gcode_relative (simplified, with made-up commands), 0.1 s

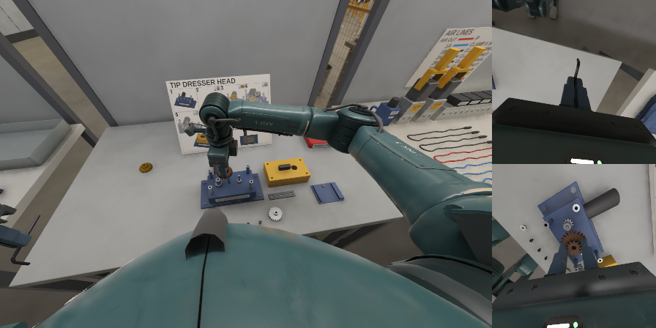R 439 -3 986, 1 1 -100, 97 -25 0, 26. L 276 421 1049, 0 0 -100, 0 100 0, 4. Base. Head -10 50. Camera 105 -15 1398, 63 -11 -77, -17 -98 0

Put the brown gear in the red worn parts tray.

T1 G91 G1 X0.0 Y0.0 Z0.0 A0.0 B0.0 C0.0 S0.5
T2 G91 G1 X0.0 Y0.0 Z0.0 A0.0 B0.0 C0.0 S0.2
M100 (base) 5.6 4.3 2.4
